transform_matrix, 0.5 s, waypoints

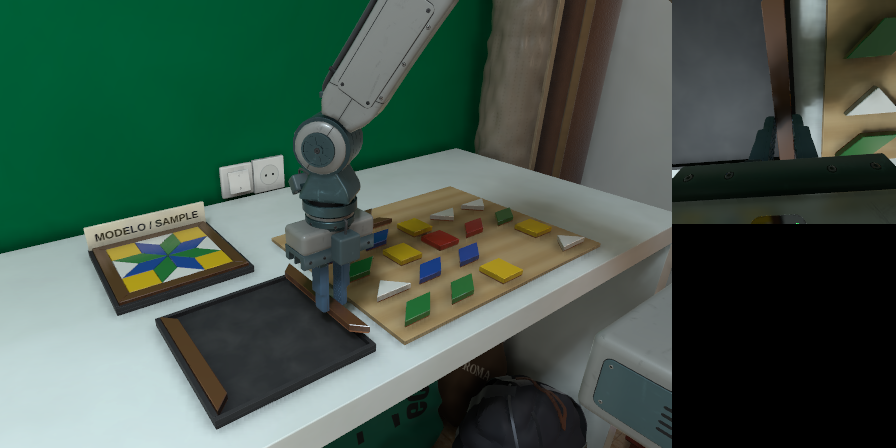R 474 305 46, 0 -1 -100, 1 -100 1, 19. Base. Camera 14 617 418, 75 -52 -42, -57 -82 0
matrix: 1.000 0.011 -0.001 0.474 0.011 -1.000 -0.011 0.305 -0.002 0.011 -1.000 0.046; gripper: 0.019
base: 0.000 0.000 0.000

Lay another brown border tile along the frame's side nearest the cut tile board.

matrix: 1.000 0.011 -0.001 0.477 0.011 -1.000 -0.009 0.306 -0.001 0.009 -1.000 0.040; gripper: 0.016
